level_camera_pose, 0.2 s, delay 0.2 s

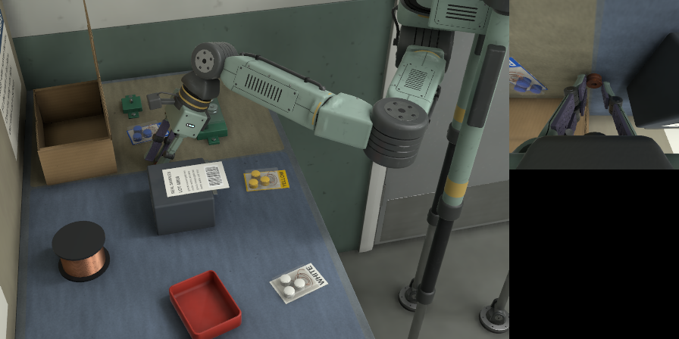R -195 868 1030, -49 86 -16, 30 0 -95, 25. Base. Camera 895, 0 66 76, 100 0 0
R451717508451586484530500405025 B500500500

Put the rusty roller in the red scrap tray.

R452702507451586484530500405017
